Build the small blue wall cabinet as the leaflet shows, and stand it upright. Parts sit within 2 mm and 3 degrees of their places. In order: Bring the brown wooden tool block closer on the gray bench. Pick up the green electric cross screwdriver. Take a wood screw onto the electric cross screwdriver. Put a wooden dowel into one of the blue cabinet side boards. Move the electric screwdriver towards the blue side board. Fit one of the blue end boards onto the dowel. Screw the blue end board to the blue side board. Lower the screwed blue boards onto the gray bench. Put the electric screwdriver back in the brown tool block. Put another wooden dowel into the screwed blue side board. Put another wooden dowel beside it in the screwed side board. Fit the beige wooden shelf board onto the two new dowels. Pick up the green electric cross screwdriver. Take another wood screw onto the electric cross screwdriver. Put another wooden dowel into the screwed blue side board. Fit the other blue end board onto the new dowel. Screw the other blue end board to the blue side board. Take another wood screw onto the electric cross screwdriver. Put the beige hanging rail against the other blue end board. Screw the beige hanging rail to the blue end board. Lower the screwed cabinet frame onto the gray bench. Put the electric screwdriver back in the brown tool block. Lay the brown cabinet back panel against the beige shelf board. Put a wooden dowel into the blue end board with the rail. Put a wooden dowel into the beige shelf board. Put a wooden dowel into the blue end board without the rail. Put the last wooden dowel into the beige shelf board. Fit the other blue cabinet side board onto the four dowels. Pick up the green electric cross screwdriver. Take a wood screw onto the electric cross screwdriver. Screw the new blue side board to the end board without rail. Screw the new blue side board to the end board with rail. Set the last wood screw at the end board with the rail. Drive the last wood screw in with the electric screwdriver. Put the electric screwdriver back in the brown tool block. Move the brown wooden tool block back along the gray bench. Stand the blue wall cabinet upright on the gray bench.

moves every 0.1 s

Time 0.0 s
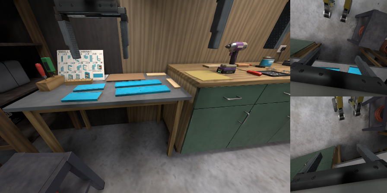C529 R549503306500600500400500497110e592476255 L473509315500600500400500497110e428472261 E498529

hold
R500498500 L500498500
R500494500e500494500 L500494500e500494500
R500488500e500487500 L500487500e500486500
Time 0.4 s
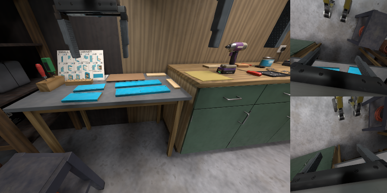C529 R549502306500600500400500497110e592477255 L473508315500600500400500497110e428473261 E498529

R500481500e500481500 L500481500e500481500
R500476500e499479500 L500477500e501479500
R500474500e498478501 L500474500e502479501
R500477500e499479501 L500476500e501479501
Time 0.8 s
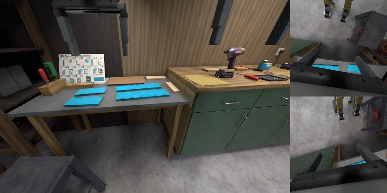C529 R549501306500600500400500497110e591476255 L473507315500600500400500497110e428472261 E498529

R500479500e500479500 L500479500e500479500
R500480500e500479500 L500480500e500479500
R500479500e500479500 L500480500e500479500
R500479500e500479500 L500479500e500479500
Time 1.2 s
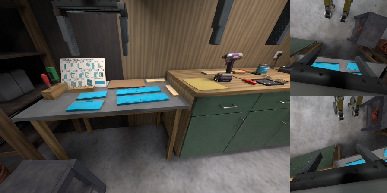C529 R549501306500600500400500497110e591477256 L473507315500600500400500497110e428473262 E498529

R500479500e500479500 L500479500e500479500
R500480500e500479500 L500479500e500479500
R500480500e500479500 L500480500e500479500
R500480500e500479500 L500480500e500479500
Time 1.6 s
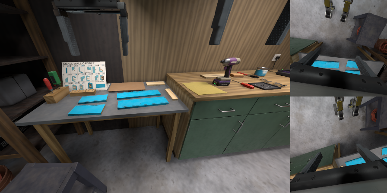C529 R549501306500600500400500497110e591477255 L473507315500600500400500497110e428473262 E498529

R500480500e500479500 L500480500e499479500
R500479500e500479500 L500479500e499479500
R500480500e501479500 L500480500e499479500
R500483500e502480500 L500484500e498479500
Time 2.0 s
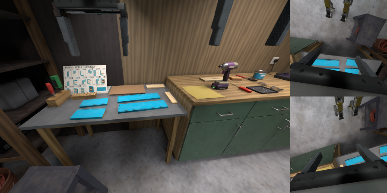C529 R549502306500600500400500497110e591477255 L473508315500600500400500497110e428473262 E498529

R500489500e502485499 L500490500e498484500
Re501493499 L500495500e499492500
hold
hold
hold
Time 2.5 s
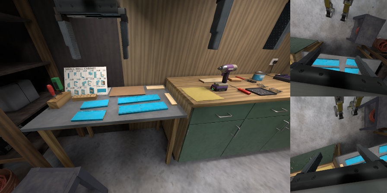C529 R549503306500600500400500497110e592476255 L473509315500600500400500497110e428472261 E498529

hold
E501508
E503528
E505551
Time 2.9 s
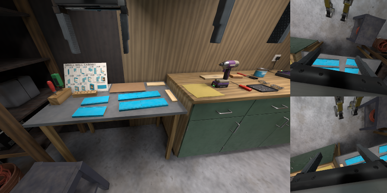C531 R549502306500600500400500497110e592475255 L473508315500600500400500498110e428471262 E499531

E506561
E505550
hold
hold
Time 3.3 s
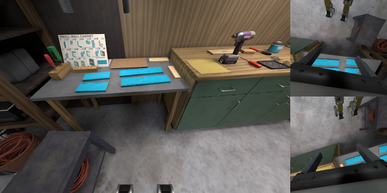C544 R551497307500600500400500499110e592471255 L475503318500600500400500500110e429467265 E500544

hold
hold
hold
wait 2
B505500505
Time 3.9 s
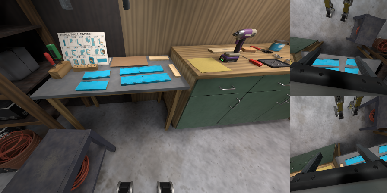C544 R551497307500600500400500500110e592470255 L475503318500600500400500500110e429467266 E500544

B515500516
B523500523
B520500519
B510500508
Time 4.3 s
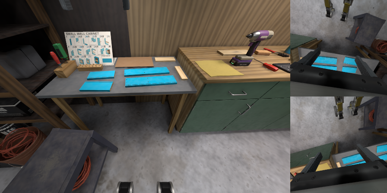C544 R551497307500600499400500500110e593470253 L475503318500600499400500500110e429466264 E500544

B507501501
B512500499
B522500500
B531500500
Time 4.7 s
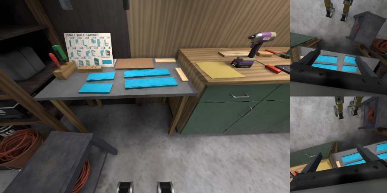C544 R551497307500600500400500500110e592470253 L475503318500600500400500500110e429467264 E500544

B540500501
B546500501
B552500501
B557500501
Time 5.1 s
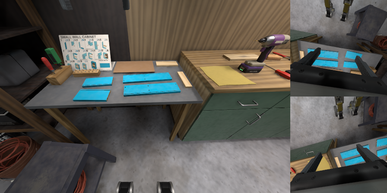C544 R551497307500600500400500500110e592470252 L475503318500600500400500500110e429467263 E500544

B562500502
B566500502
B569500501
B570500501
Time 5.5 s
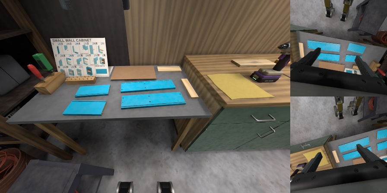C544 R551497307500600500400500500110e592470251 L475503318500600500400500500110e429467262 E500544

B571500501
B572500502
B571500502
B569500501
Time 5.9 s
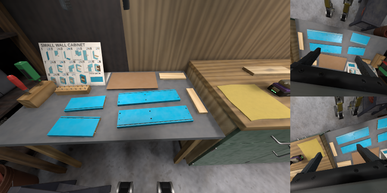C544 R551497307500600500400500500110e592470251 L475503318500600500400500500110e429467262 E500544

B565500501
B561501501
B557501501
B552500501
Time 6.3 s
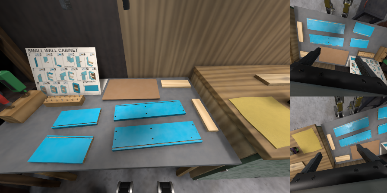C544 R551497307500600500400500500110e593470252 L475503318500600500400500500110e429467263 E500544

B546500501
B538500501
B531500501
B523500501
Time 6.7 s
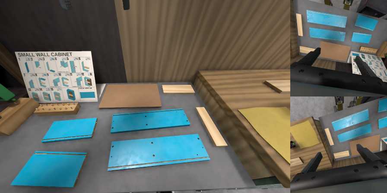C544 R551497307500600500400500500110e592470253 L475503318500600500400500500110e429467264 E500544

B515500500
B507500500
hold
hold
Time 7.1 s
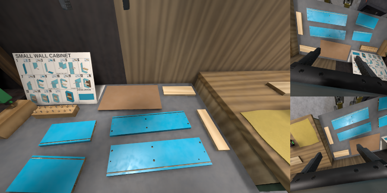C544 R551497307500600500400500500110e592470255 L475503318500600500400500500110e429467266 E500544

hold
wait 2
L499500500
L497499502501498499500
L494498504501496498500
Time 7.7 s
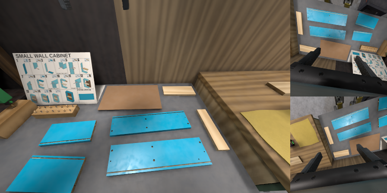C544 R551497307500600500400500500110e592470255 L475503318500600500400500500110e428467265 E500544

L489496506502495496500
L485495509503493495500e483505500
L481494511504490494500e479507500
L477494514504488492500e476508498
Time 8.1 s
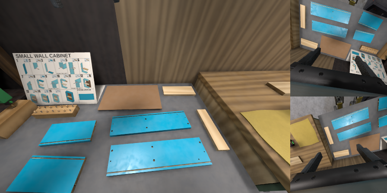C544 R551497307500600500400500500110e592470255 L469501322507600505401507488110e422468265 E500544

L472493515505486491500e473509496
L467493516505484490500e470512495
L463494516505482488500e467515494
L458496517505480487500e465518492
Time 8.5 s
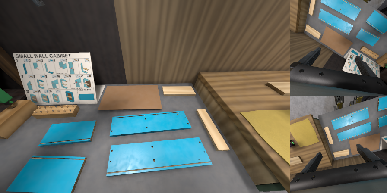C544 R551497307500600500400500500110e592470255 L457498327518597514407521470110e409474263 E500544

L453498518505478486500e464522491
L448500517505477485500e463525490
L444502516505475484500e463528487
L441506514504474483500e464532486
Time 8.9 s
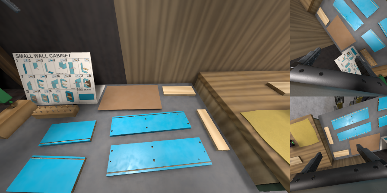C544 R551497307500600500400500500110e592470255 L433498335533589531433545442110e393484259 E500544

L437510512503473482500e466535484
L434515510503472482500e468538482
L433520506502472481500e470541480
L432524502501472480500e474543479
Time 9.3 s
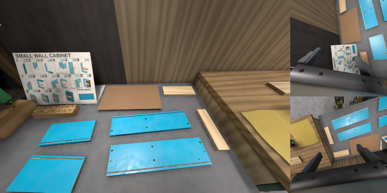C544 R551497307500600500400500500110e592470255 L405504339539577550476561424110e379500251 E500544

L432529499501471480500
L433534496500471480500
L435538491500472479500
L437542487499472479500
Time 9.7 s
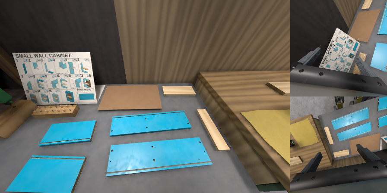C544 R551497307500600500400500500110e592470255 L376518337536565567528561426110e371520241 E500544

L441546484499473480500
L446548482499474481500
L451550479498475481500
L457550477498476481500
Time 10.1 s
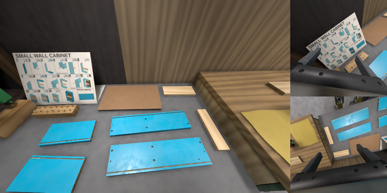C544 R551497307500600500400500500110e592470255 L352538330526557578570544445110e370539230 E500544

L462550475498478483500e509539477
L467549474498479484500e511537480
L472547475498481485500e512533482
L477544476498483487500e512528483
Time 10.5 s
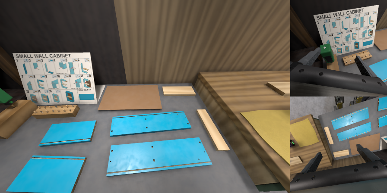C544 R551497307500600500400500500110e592470255 L338560319514554583593523470110e375555221 E500544

L482540477498484488500e512524485
L486535479499486489500e512521487
L489531481499489491500e511517489
L491526484499491493500e509514491
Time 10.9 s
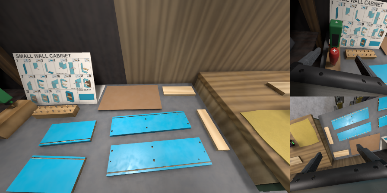C544 R551497307500600500400500500110e592470255 L331576309505554584599506489110e380564216 E500544

L494520488499493494500e507510493
L496514492499495496500e505507495
L498508495499497498500e503504497
hold
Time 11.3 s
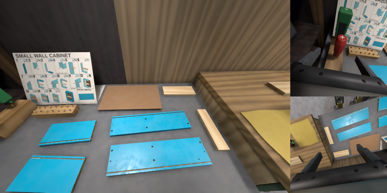C544 R551497307500600500400500500110e592470255 L329582305502554584600500498110e382568213 E500544

hold
hold
L500529501
L500553501
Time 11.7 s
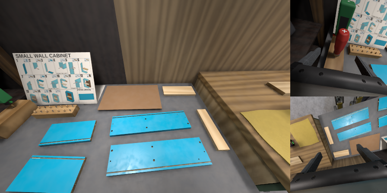C544 R551497307500600500400500500110e592470255 L329586305502554584600500497110e382569213 E500544

L500543500
L500514500
hold
hold
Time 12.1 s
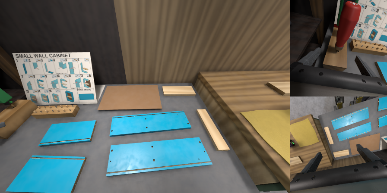C544 R551497307500600500400500500110e592470255 L329597305502554584600500497110e384572214 E500544

L500501500
hold
hold
hold
L498498496500499500500
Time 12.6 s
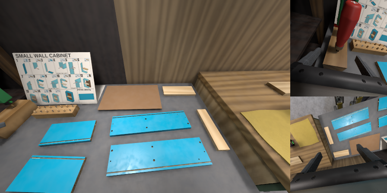C544 R551497307500600500400500500110e592470255 L329597305502554584600500498110e384572214 E500544

L496497493
L497498495500499500500
hold
hold
L500500500
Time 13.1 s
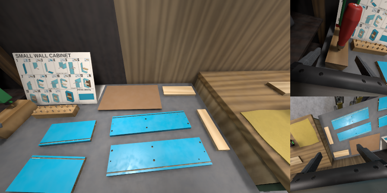C544 R551497307500600500400500500110e592470255 L328596303501554584600500499110e385571213 E500544

hold
hold
L500506503
L500512507
L500518512
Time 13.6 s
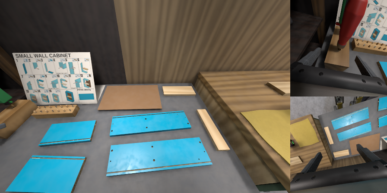C544 R551497307500600500400500500110e592470255 L328599305501554584600500499110e385572214 E500544

L500522515
L500521516
L500516516
L500511512
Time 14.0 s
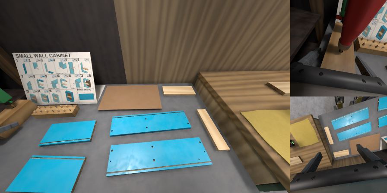C544 R551497307500600500400500500110e592470255 L328607312501554584600500499110e384573220 E500544

L500506508
L500503504
hold
L500500500
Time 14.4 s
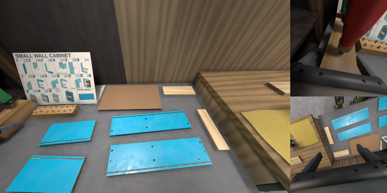C544 R551497307500600500400500500110e592470255 L328609314501554584600500499110e384574222 E500544

L500500500500500500460
L500500500500500500460
L500500500500500500460
L500499500500500500460
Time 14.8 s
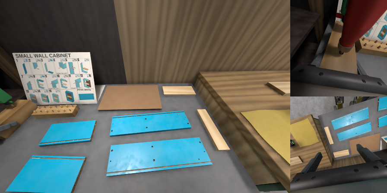C544 R551497307500600500400500500110e592470255 L328609314501554584600500499070e384574222 E500544

L500499500500500500490
L500499500500500500490
L500499500500500500490
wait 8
L500495499
L500491499e500500500
L500485500
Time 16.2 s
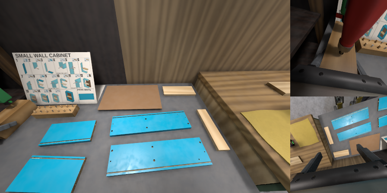C544 R551497307500600500400500500110e593470255 L328608313501555583600500499070e384574222 E500544

L500479501
L500474501e495490493
L500474499504500500500e494488491
L500479499
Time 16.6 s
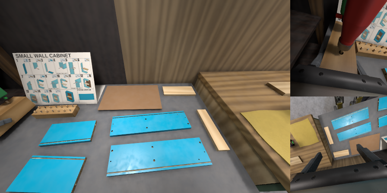C544 R551497307500600500400500500110e593470255 L328601313501556583600500499070e382569219 E500544

L500486499
L501491500
hold
L501496500503500500500
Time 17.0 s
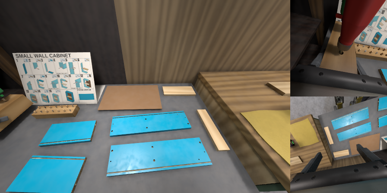C544 R551497307500600500400500500110e593470255 L328598313501556583600500499070e381568218 E500544

hold
hold
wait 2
L500496499503500501500
L502495500503501501500
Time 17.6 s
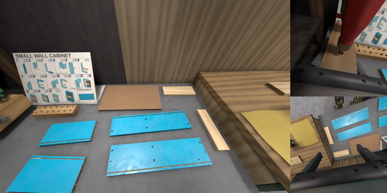C544 R551497307500600500400500500110e593470255 L328598313501555584600500499070e381568218 E500544

L509490501503505500500
L518484502503510500500
L530478502503515500500
L541475502502519500500e495489493
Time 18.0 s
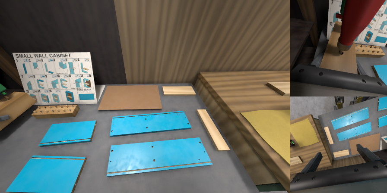C544 R551497307500600500400500500110e593470255 L336593314513554583599500485070e381567218 E500544

L550478500502520500500e496490490
L556483498502519499500e502500490
L558489495502517498500e506507489
L558492494503515498500e507508489
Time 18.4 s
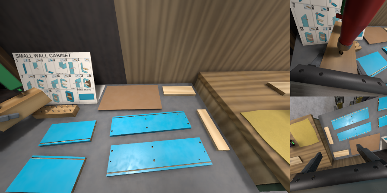C544 R551497307500600500400500500110e593470255 L358587314535555576591500458070e381565213 E500544

L558494493503514499500e508509489
L558494493502514499500e508508491
L558496492502513498500e507508493
L557497492502513498500e506506494
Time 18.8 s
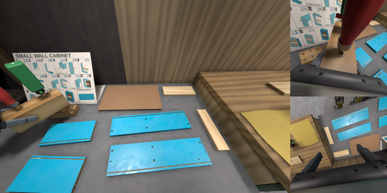C544 R551497307500600500400500500110e593470255 L383586312550554567580500440070e383567209 E500544

L557499492502513498500e505506496
L557498494502513498500e504505499
L557499495502512498500e502503503
L556498497502512498500e500502507
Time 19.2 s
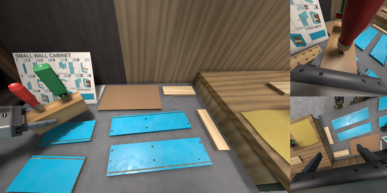C544 R551497307500600500400500500110e592470255 L407586309562554556567500426070e384568208 E500544

L556499499501513498500e496500513
L553498501502512498500e488487517
L544499502502510498500e475457520
L536499502501509498500e472442526
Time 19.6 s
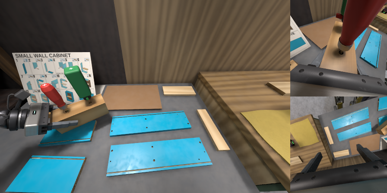C544 R551497307500600500400500500110e592470255 L429586310572554544552500415070e377558214 E500544

L534499504500508498500e478442538
L540500508501509499500e484443553
L546501511501511499500e493447568
L548503515501513499500e505459576
